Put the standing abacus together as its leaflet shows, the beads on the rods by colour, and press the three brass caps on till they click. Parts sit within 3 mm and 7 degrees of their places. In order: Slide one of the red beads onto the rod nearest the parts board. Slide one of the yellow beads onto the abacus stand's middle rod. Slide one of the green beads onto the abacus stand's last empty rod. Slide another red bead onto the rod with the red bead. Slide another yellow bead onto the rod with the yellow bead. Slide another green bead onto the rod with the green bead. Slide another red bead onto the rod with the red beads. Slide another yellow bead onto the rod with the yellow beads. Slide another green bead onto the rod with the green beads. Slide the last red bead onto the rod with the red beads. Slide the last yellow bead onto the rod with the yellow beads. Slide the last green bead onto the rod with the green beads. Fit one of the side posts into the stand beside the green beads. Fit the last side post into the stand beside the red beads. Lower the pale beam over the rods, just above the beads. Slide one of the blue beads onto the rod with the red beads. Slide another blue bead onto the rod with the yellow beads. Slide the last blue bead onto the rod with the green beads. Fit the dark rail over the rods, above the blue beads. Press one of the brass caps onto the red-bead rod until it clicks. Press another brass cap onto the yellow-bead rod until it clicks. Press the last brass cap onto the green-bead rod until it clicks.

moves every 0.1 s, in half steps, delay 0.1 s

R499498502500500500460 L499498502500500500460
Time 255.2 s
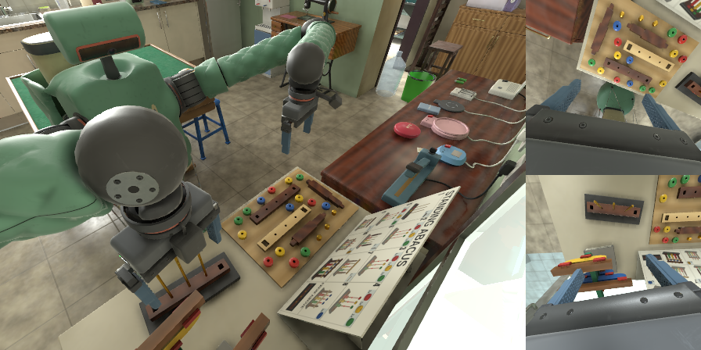C545 R476590293500600500558500581110e354555267 L529608396500600500442500418110e552570518

R506506512500502500460 L500484503500500500460
R519518528502508501460 L502462504500500500460
R538532554504524505460 L516434509500500500460
R557542576507548507500e586478514 L535412517500500500472
R564550586510566510500e591476517 L559408527
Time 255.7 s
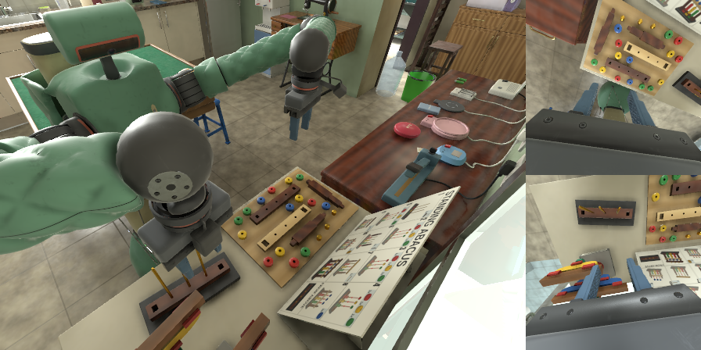C545 R483596302497600503572500570041e363553268 L532596397500600500442500418044e551567519

R559554583513576509500e583482517 L578416535
R553558574517580507500e570496512 L593434541
R549560563517580504500e554504506 L602450542
R543566557519582501500e545512502 L607464543e494504523
R539568552518580498500e533514499 L603478541e488486524
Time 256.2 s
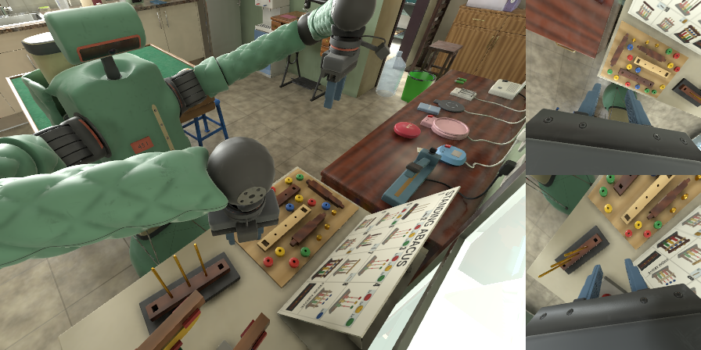C545 R497610319497599517599500515041e376550271 L554581406499600500442500419044e549566525

R537578545519582497500e525518496 L587486536e490488518
R535584541519580494500e522520493 L564490527500500497500
R532600535517578493500e522522493 L537496516
R528610527514574490500e522518496 L514496505
R519606518511558491500e527520497
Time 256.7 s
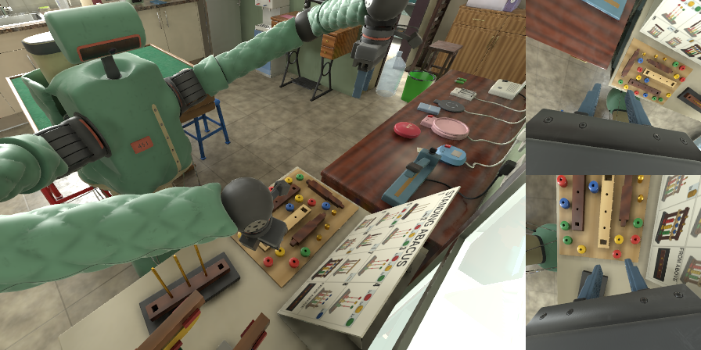C545 R506633330516595528585501447041e381552271 L571579413500600500442499419044e547565531

R510592510506534492500e528524495
R503570502e529526493
R498548499501504498500e523524494 L497498500
R497528500
hold
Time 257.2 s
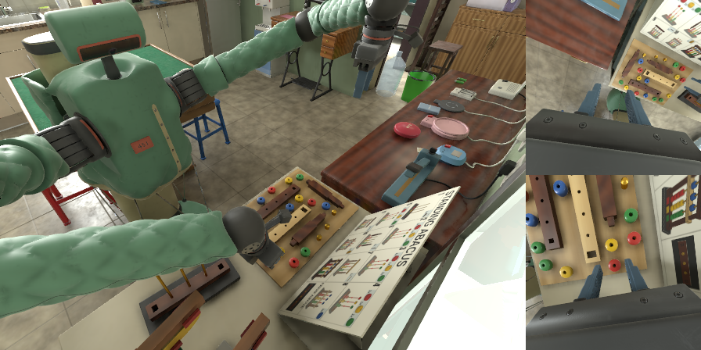C545 R509653332526593527571500430041e386556270 L572579413500600500442500419044e547565531

hold
hold
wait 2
L497496498
R496496499 L494494498
R494494498
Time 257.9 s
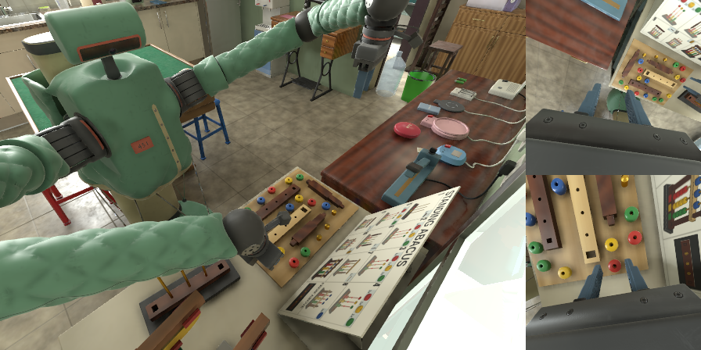C545 R509654332526593527571500430041e386557270 L572579413500600500442500419044e547565530

L496494499
hold
hold
R498514499
R497530500
